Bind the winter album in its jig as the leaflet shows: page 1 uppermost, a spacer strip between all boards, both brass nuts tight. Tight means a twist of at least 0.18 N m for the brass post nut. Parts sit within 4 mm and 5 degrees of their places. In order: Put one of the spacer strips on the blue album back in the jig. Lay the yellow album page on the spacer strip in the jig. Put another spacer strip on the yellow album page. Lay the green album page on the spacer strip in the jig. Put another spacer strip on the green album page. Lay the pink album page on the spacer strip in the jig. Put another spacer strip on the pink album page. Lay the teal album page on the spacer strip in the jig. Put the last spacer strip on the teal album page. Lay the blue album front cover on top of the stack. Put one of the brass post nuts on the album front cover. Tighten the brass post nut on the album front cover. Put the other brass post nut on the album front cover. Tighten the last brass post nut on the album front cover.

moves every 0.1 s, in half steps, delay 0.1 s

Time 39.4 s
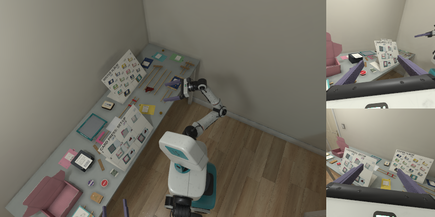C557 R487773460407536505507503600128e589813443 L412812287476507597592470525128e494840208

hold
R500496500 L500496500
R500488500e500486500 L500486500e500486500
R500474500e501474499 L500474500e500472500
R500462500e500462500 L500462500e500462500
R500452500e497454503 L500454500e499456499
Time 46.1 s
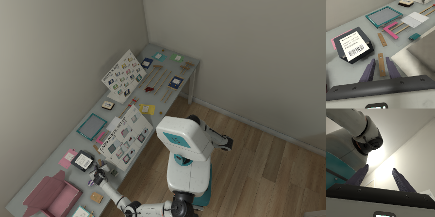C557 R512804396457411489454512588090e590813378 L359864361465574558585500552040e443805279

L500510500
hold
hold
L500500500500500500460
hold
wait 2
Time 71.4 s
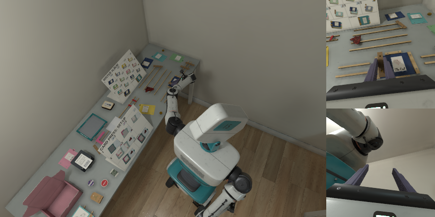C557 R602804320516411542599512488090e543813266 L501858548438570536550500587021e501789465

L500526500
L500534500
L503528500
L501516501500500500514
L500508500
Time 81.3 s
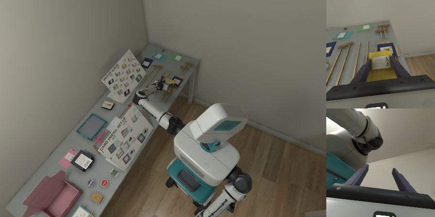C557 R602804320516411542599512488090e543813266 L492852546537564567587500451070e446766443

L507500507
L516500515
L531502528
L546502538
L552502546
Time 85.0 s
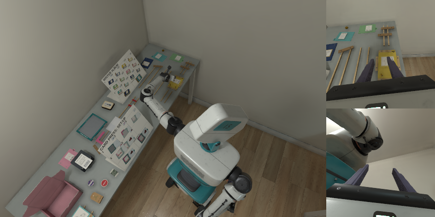C557 R602804320516411542599512488090e543813266 L498845559524575562593500464037e456771452

L393482461461466511500
L396482461461466508500
L403484462463468505500
L422488468469474502500
L442490475475480502500
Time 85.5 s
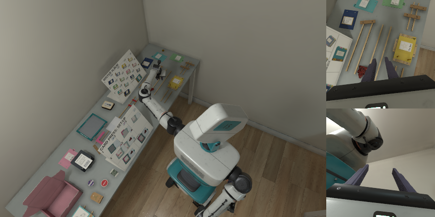C557 R602804320516411542599512488090e543813266 L470840548502593537600500494032e454768450

L465494485485488502500
L483498493492494501500
L493498496
hold
hold
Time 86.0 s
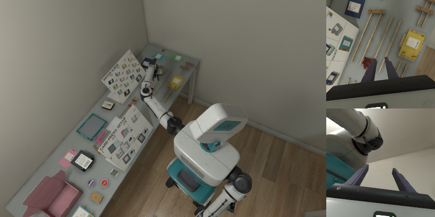C557 R602804320516411542599512488090e543813266 L464839545500596527600499503032e456768453

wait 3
L501502501
hold
hold
L500500500
hold
hold
B496500501
B488500503
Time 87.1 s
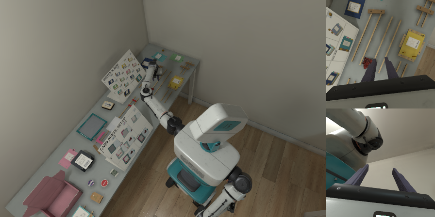C557 R602804320516411542599512488090e543813266 L464839545500596527600500503032e457768453

L499498499 B479500505
B471500507
B464500508
B457499510
B451499512
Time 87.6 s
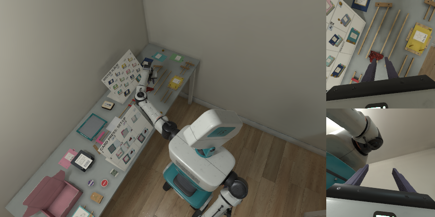C557 R594804312515411542599512490090e536813257 L451839535499596527600500505032e446768442

B445499513
B440500514
B436499515
B433499516
B431499516
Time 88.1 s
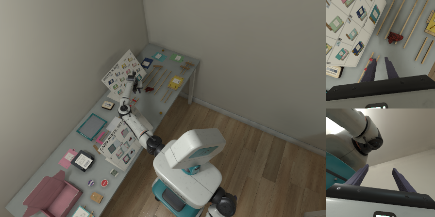C557 R574804293513411543599512495090e519813234 L420839508498596527600500510032e420768415

B430499516
B430499516
B431499516
B433499516
B436499516
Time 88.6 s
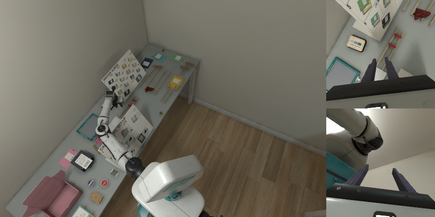C557 R551804266510411544599512501090e500813205 L385839472496596527599499516032e390768379

B440499515
B445499513
B450500511
B456500510
B463500509
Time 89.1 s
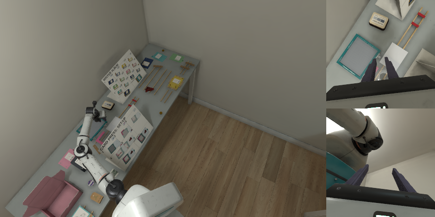C557 R533804244508411544599512506090e485813180 L356839440495596526598499521032e366768347

B471499507
B478500505
B486500503
hold
hold
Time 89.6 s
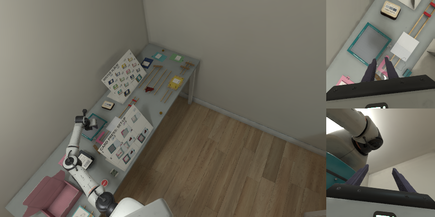C557 R525804233507411544599512509090e479813168 L343839424494596526597499523032e356768332

hold
hold
hold
hold
hold
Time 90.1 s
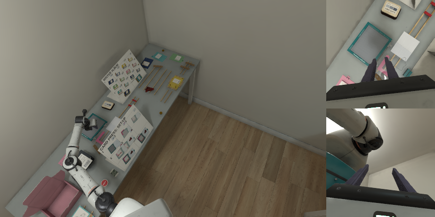C557 R526804233507411544599512509090e479813168 L344839424494596526597500523032e356768332

L500504494499498499500
L502508486497494500500
L506518466493486499500
L511528443490478496500
L514538418485470492500
L518544401481464491500
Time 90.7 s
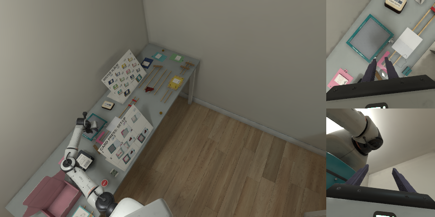C557 R526804233507411544599512509090e479813168 L345843417493598521594500533032e353768328

L523536392480458490500
L523526392481458488500
L519534412484466488500
L515548438488476489500
L509542465493486493500
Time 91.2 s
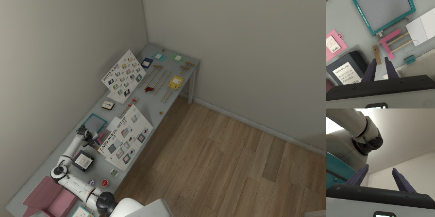C557 R526804233507411544599512509090e479813168 L350853391498600504577499564032e345764316

L503526484
L500510494499498499500
hold
L501500501
hold
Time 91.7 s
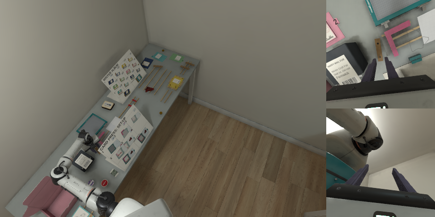C557 R526804233507411544599512509090e479813168 L351859386500600500572500569032e345764316

hold
L500500500
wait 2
L501508499
L500520497
L500536494
L500546494
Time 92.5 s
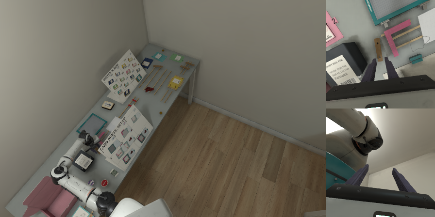C557 R526804233507411544599512509090e479813168 L352861385501600500572499569032e345764317

L501538496
L501522499
L499510499
hold
L500502500500500500468
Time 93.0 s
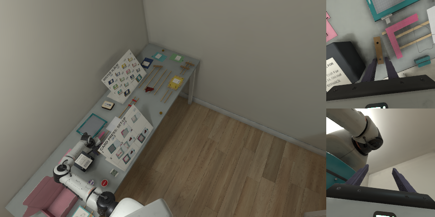C557 R526804233507411544599512509090e479813168 L352869385501600500572499569031e346765319

hold
hold
hold
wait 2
L500502503500500500500
hold
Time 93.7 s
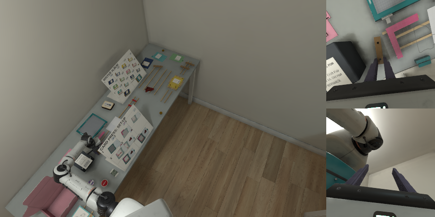C557 R526804233507411544599512509090e479813168 L352869384500600500572500569021e346765319

hold
L500494500
L500480500
L500454500
L503430500
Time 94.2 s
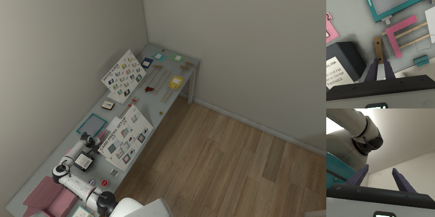C557 R526804233507411544599512509090e479813168 L352866384500600500572500569021e346765318

L510412504e487494475
L519408506497496497500e494502489
L518420500493492493500
L514440494490490491500
L508464494491492492500
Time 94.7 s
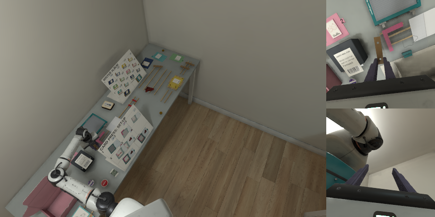C557 R526804233507411544599512509090e479813168 L355844385503600498569499572021e344763313

L504480498
L501492501499498499500
hold
hold
B502500500
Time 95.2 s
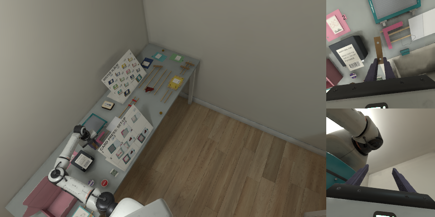C557 R526804233507411544599512509090e479813168 L356840384507600495567500574021e344763314

B505500500
B510500500
B516500500
B522500500
B527500500
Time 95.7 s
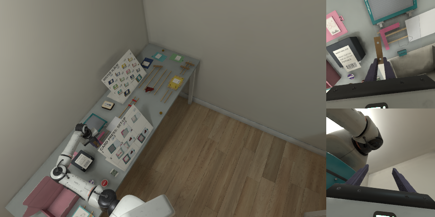C557 R528804237507411544599512509090e481813171 L359840389507600495567499574021e346763317

B532500500
B537500500
B542500499
B546500499
B550500500
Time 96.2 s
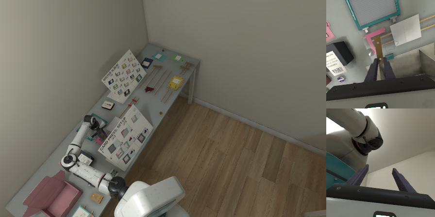C557 R539804254507411544599512508090e491813187 L369840406507600495567499574021e356763333

B554500500
B558500500
B562500500
B564500500
B566500499
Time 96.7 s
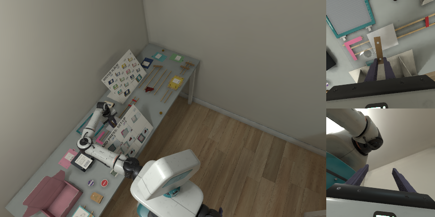C557 R556804281507411544599512508090e507813212 L386840433506600495567500574021e372763359

B569500499
B571500500
B572500500
B573500500
B574500499
